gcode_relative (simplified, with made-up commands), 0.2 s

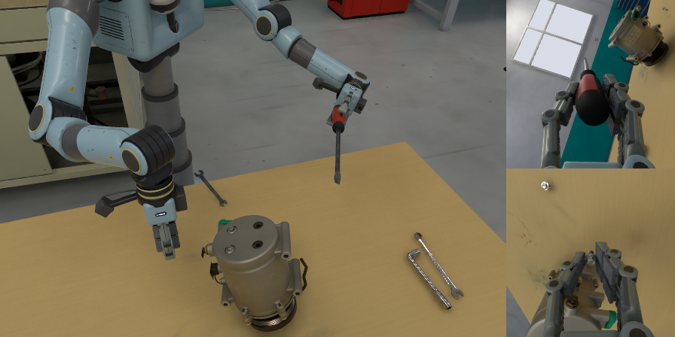R 475 -568 177, 8 -7 -99, -70 71 -11, 14. L 638 -83 253, 11 -98 14, -22 -17 -96, 30. Camera 851 -938 824, -35 67 -65, 88 47 1

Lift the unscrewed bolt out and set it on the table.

T1 G91 G1 X-10.3 Y-7.1 Z-40.3 A2.3 B1.7 C-17.2 S10.1
T2 G91 G1 X0.0 Y-0.1 Z0.0 A0.0 B0.0 C0.0 S1.0
